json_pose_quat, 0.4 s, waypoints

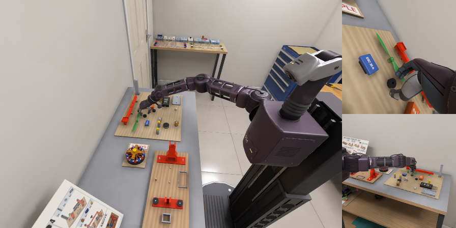R 648 -364 892, 5 -16 -99, 96 27 0, 34, tips 12 16 104, 20 63 105, 5 62 105, -8 34 56, -18 33 50. Base. Camera 441 433 1614, 3 -75 -66, -100 -7 4
{"arm": {"position": [0.648, -0.364, 0.892], "rotation": [0.068, 0.600, 0.795, -0.051], "gripper": 0.034, "thumb": [0.012, 0.016, 0.104], "index": [0.020, 0.063, 0.105], "middle": [0.005, 0.062, 0.105], "ring": [-0.008, 0.034, 0.056], "little": [-0.018, 0.033, 0.050]}, "base": [0.000, 0.000, 0.000]}

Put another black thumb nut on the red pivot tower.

{"arm": {"position": [0.650, -0.363, 0.874], "rotation": [0.068, 0.601, 0.795, -0.051], "index": [0.020, 0.064, 0.105]}}
